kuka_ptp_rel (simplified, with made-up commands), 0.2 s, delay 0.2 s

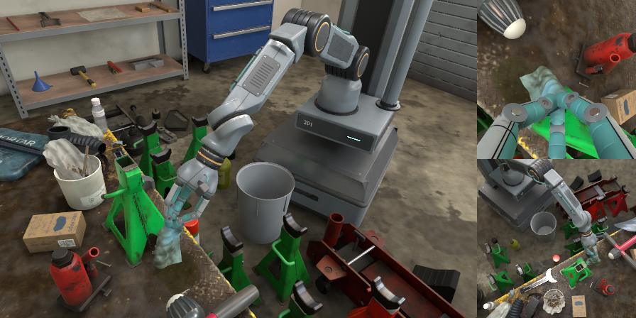R joints 4 59 62 -26 24 88, 858 -86 429, 62 -16 -77, 4 -97 24, 0, tips 0 -6 148, 7 2 149, -8 6 149. Torso joints 21. Camera 1205 296 980, -68 -43 -60, -56 83 4

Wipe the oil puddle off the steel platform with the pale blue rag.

PTP_REL {A1 -1.33, A2 3.21, A3 -3.07, A4 -3.01, A5 0.78, A6 3.86}
GRIP(25.1)
SET_thumb({thumb_x 0.0, thumb_y 2.1, thumb_z -1.0})
SET_index({index_x -2.1, index_y -1.0, index_z -2.1})
SET_middle({middle_x 2.1, middle_y -1.0, middle_z -2.0})
